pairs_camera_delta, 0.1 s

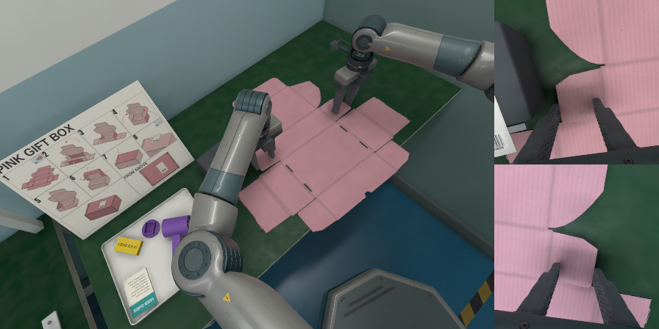R 336 -209 832, 8 50 86, 81 -53 23, 54. L 53 -15 764, 15 45 88, 80 -58 16, 54. Base. Camera 1441, -12 -48 -87

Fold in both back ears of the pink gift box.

R: position x=-23 y=-4 z=-35 rotation rx=-0.5 ry=-0.8 rz=+0.2 grip=-1 | L: position x=+15 y=-29 z=-27 rotation rx=+0.6 ry=+0.7 rz=-0.2 grip=-1 | base forward=+0 left=+0 turn_left=+0.0
